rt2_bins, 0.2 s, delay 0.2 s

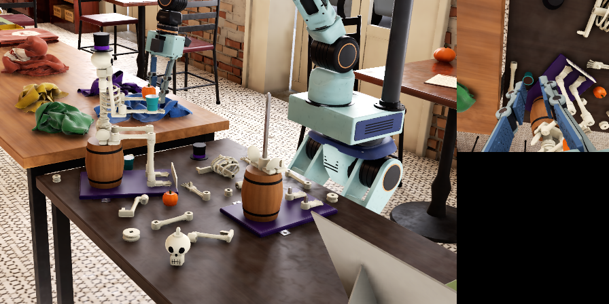R 456 -289 216, 20 3 -98, -43 90 -6, 25. Base. Camera 1370 1296 741, -56 -75 -36, -81 59 4

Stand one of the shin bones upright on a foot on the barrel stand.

0 156 118 97 124 124 104 209 128 128 128
